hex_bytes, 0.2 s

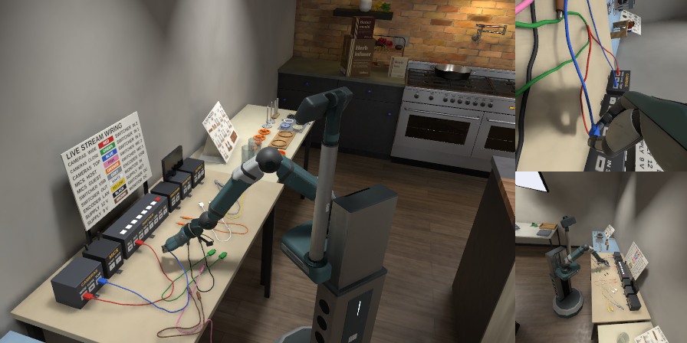R -341 1129 1381, -50 72 48, -70 -1 -72, 7, tips 15 30 124, 16 60 125, 7 44 64. Base. Camera 2043, 2 48 88, 100 -3 0

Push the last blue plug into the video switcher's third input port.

7737B55867D67F07B9FFF80080080080080080080180E7EE800800800
